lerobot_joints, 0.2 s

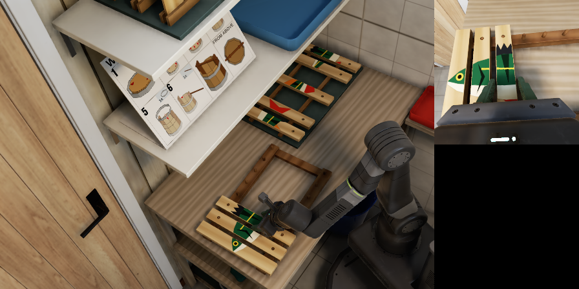R joints -76 20 115 -60 35 101, 315 405 48, 57 24 -79, 39 -92 0, 50. Torso joints 297. Base. Camera -420 772 1604, 56 -21 -80, -52 -84 -14
{"j1.pos": -76.0, "j2.pos": 19.9, "j3.pos": 114.9, "j4.pos": -59.9, "j5.pos": 35.0, "j6.pos": 100.9, "grip.pos": 46, "t1.pos": 296.8, "forward.pos": 0.0, "left.pos": 0.0, "turn_left.pos": 0.0}

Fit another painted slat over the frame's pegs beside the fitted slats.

{"j1.pos": -76.0, "j2.pos": 16.9, "j3.pos": 113.0, "j4.pos": -54.4, "j5.pos": 37.6, "j6.pos": 94.0, "grip.pos": 46, "t1.pos": 296.8, "forward.pos": 0.0, "left.pos": 0.0, "turn_left.pos": 0.0}
